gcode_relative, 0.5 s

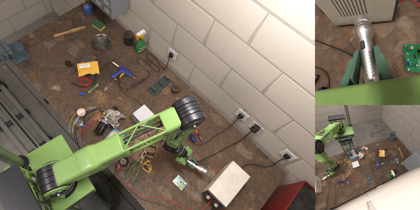R 756 -330 75, 31 -73 -61, -92 -39 0, 29. Base. Camera 232 -358 1675, 33 28 -90, 80 -59 10

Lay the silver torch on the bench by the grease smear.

G91 G1 X35.8 Y79.8 Z66.8 A0.1 B0.0 C11.5 S20.9
